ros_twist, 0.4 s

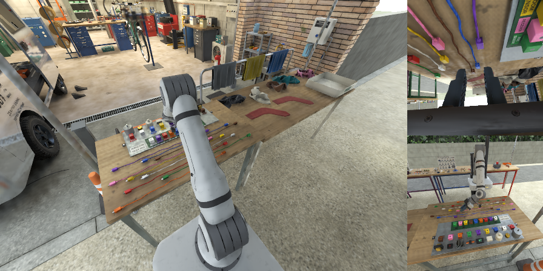R 622 -261 91, -5 -76 -65, 100 -9 3, 23. Base. Camera -7 105 708, 60 -39 -70, -54 -84 0

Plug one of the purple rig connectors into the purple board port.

twist: {linear: {x: 0.009, y: -0.013, z: -0.072}, angular: {x: -0.07, y: 0.06, z: 0.13}}
gripper: {position: 0.023}
cmd_vel: {linear: {x: 0.000, y: 0.000}, angular: {z: 0.000}}
